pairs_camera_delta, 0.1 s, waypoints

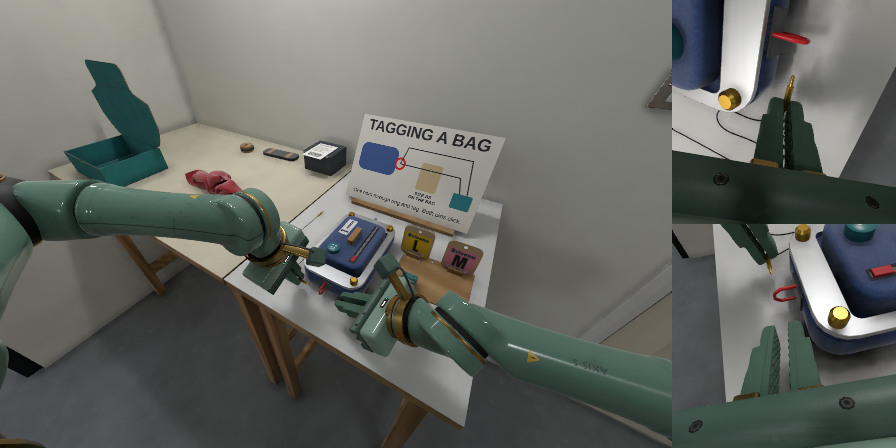R 17 142 462, -62 8 78, 59 -61 53, 9. L -80 106 511, 20 53 83, -50 78 -38, 4. Base. Head 23 39. Camera 447, 0 -77 -63

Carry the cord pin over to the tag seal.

R: position x=-9 y=+0 z=+8 rotation rx=+0.1 ry=+0.1 rz=+0.1 grip=+1 | L: position x=+15 y=+10 z=+1 rotation rx=+0.7 ry=+1.6 rz=+1.1 grip=-4 | base forward=+0 left=+0 turn_left=+0.0 | head pan=-0.6 tilt=+0.2
